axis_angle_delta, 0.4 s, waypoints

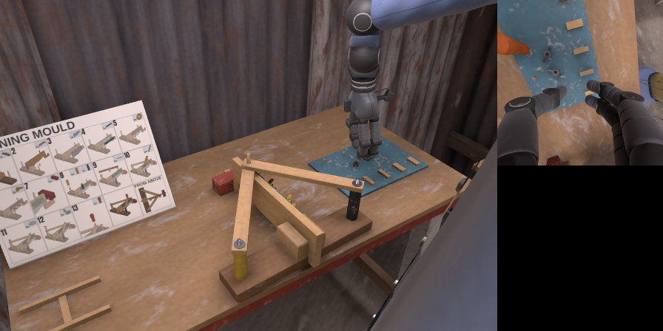R 683 -555 934, -11 -3 -99, -91 40 8, 32, tips 0 -34 177, 15 21 178, -15 20 178. Base. Camera 58 247 1593, 67 -45 -59, -58 -82 -3

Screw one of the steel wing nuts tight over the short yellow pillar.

position: 4.1 -2.2 -4.6; rotation: -0.39 0.34 0.86 1.3; gripper: 1.0; thumb: 0.0 1.6 -0.1; index: 0.0 -0.7 0.0; middle: 0.0 -0.7 0.0
base: 0.0 0.0 0.0
